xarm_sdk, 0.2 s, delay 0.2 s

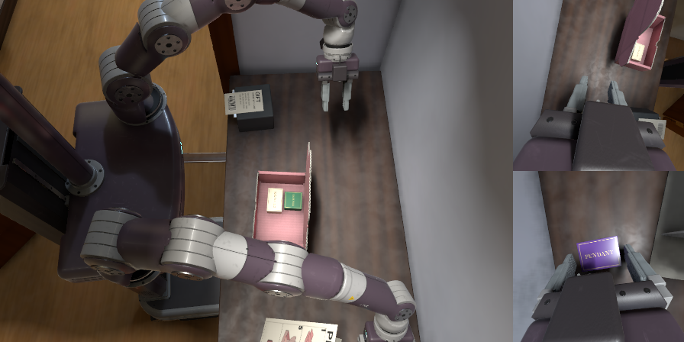R 575 -429 28, -3 -47 -88, -100 6 0, 91. L 543 159 228, -4 -53 -85, -100 6 1, 40. Base. Camera 343 -425 1119, -2 43 -90, 99 -9 -6
right.set_servo_cartesian([575.4, -429.0, 27.7, -179.9, -28.1, -93.4])
right.set_gripper_position(826)
left.set_servo_cartesian([543.2, 158.9, 228.1, 179.6, -32.1, -93.3])
left.set_gripper_position(362)
base.move(0.0, 0.0, 0.0)

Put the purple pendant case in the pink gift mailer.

right.set_servo_cartesian([574.9, -430.8, 23.2, -179.3, -28.1, -93.6])
right.set_gripper_position(591)
left.set_servo_cartesian([543.1, 159.2, 228.0, 179.5, -32.2, -93.3])
base.move(0.1, 0.0, 0.0)
